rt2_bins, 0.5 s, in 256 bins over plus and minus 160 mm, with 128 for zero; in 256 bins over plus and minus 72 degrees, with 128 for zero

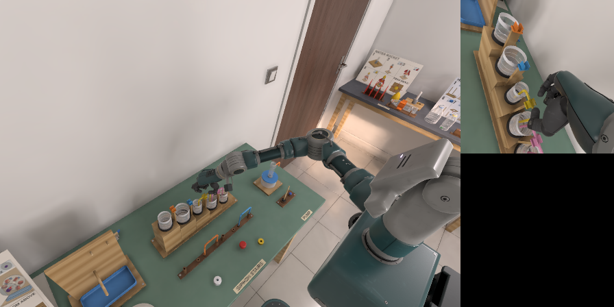R 610 -1 161, 4 3 -100, 75 66 5, 13, tips 17 27 106, 17 67 108, 7 43 74, -10 40 66, -21 39 60. Base. Camera 138 408 1005, 47 -54 -69, -70 -71 8

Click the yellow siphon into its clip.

0 129 130 127 126 130 189 221 128 128 128 128 128 128 128 128 128 128 128 128 128 128 128 128 128 128
